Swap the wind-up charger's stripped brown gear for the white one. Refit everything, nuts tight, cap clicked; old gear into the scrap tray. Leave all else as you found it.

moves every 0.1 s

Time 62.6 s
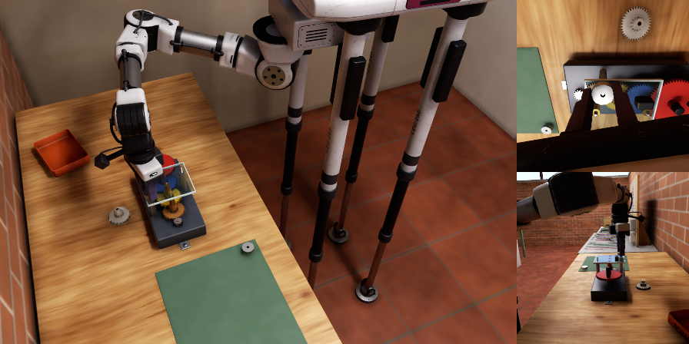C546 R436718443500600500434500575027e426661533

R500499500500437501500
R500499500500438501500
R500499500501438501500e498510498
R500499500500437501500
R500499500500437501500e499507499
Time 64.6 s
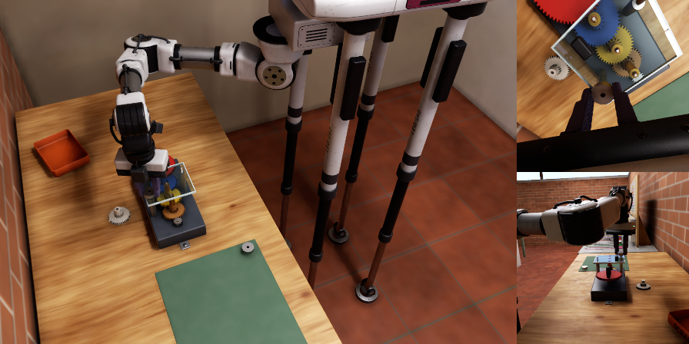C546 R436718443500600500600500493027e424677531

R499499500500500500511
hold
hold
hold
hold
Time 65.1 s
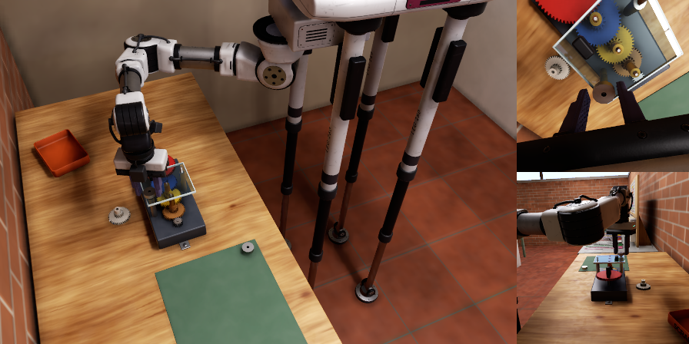C546 R436718443500600500600500493038e424677531

hold
hold
R501500500500516500500e500497502
R501500500499540500500
R500500500499557500500e501492502
R500500500500562500500
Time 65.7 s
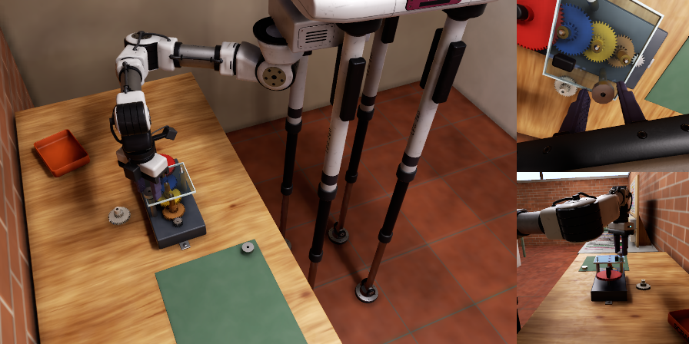C546 R436718443500600500579500439038e425675532

R500500500500562500500
R500499500500562500500e500492501
R500500500500563499500
R500500500500563500500e500492502
R500501500500562500500e501491501
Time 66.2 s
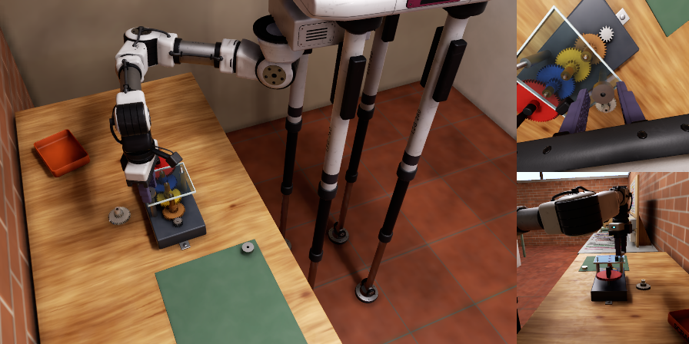C546 R436718443500600500479500402038e425672532

R500499500500562500500
R500500500499563499500e501493503
R500500500499563500500
R500500500500562500500e501490501
R501500500500562499500
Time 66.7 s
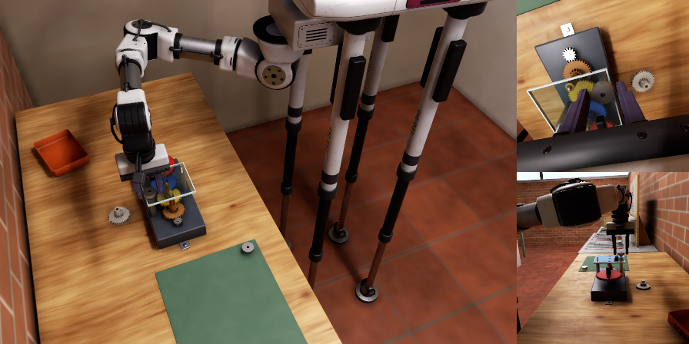C546 R436718443500600500403500477038e425667533

R500500500500562499500e502488500
R500500500500563500500
R500500500500563500500e502488501
R500500500499562500500
R500500500499562500500e502488503
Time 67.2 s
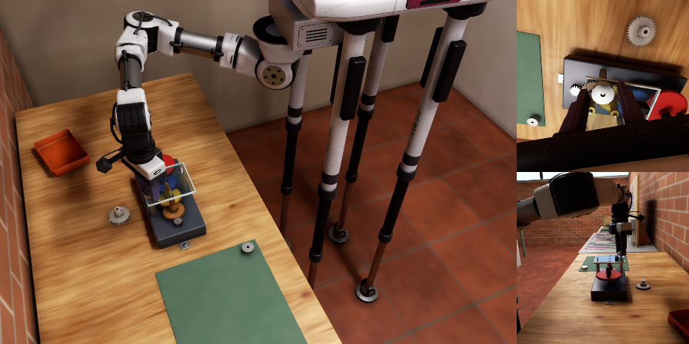C546 R436718443500600500437500578038e426661533

R500500500500562499500
R500500500500563499500e503486500
R500500500500563500500
R501500500500562500500e504484501
R501500500499562500500
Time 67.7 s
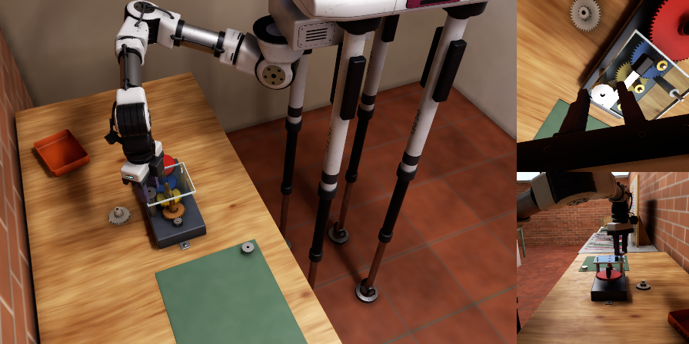C546 R436718443500600500543500590038e428654533

R500500500499547500500e504487501
R500500500500523500500
hold
hold
R500500500500499500462
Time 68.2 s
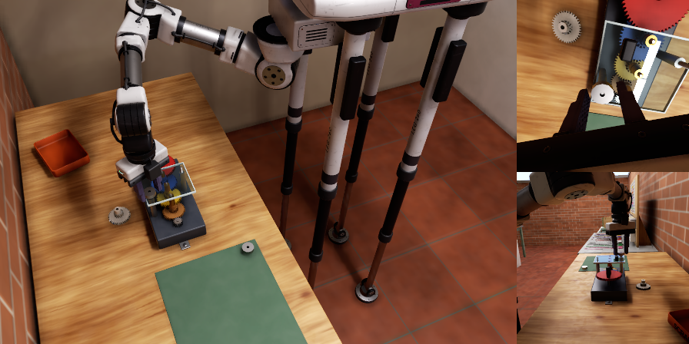C546 R436718443500600500569500573038e429651533

hold
hold
hold
hold
R500499500500485500500
